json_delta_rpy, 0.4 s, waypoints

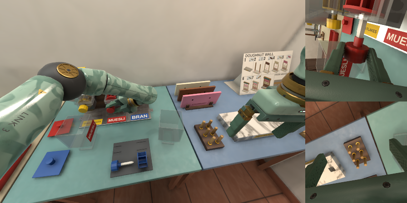R 335 -258 1062, 0 0 -100, 0 100 0, 110. L 551 219 907, 1 89 -46, 9 -46 -88, 39. Base. Camera 178 2 1308, 73 2 -68, 3 -100 0

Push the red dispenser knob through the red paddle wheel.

{"right": {"position": {"x": 0.1, "y": 0.2, "z": 0.0}}, "left": {"position": {"x": 25.4, "y": 4.5, "z": -0.6}, "rotation": {"roll": 0.0, "pitch": -0.1, "yaw": -0.3}, "grip": 0.30}, "base": {"forward": 0.2, "left": -0.2, "turn_left": 0.0}}
